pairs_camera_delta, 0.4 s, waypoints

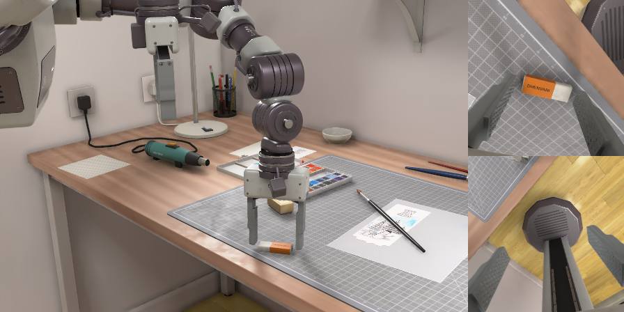R -110 -84 946, 3 95 32, 18 31 -93, 104. L 77 157 1073, 1 97 24, -96 -6 29, 75. Camera 511, -3 -95 -32

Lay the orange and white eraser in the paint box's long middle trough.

R: position x=+0 y=+0 z=+0 rotation rx=-0.1 ry=+0.0 rz=+0.0 | L: position x=+0 y=+7 z=+2
